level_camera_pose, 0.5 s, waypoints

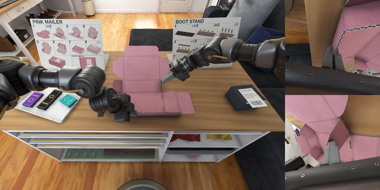R 115 491 511, -71 71 -1, 71 71 1, 0. L -38 528 332, 43 86 29, -1 -32 95, 3. Base. Head 0 50. Camera 579, 0 77 64, 100 0 0
R529623378429571499571571501000 L490632333543586529499468595003 B500500500 E500500

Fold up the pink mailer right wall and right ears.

R538617351436577499577564501000 L490634333542586528500469595000
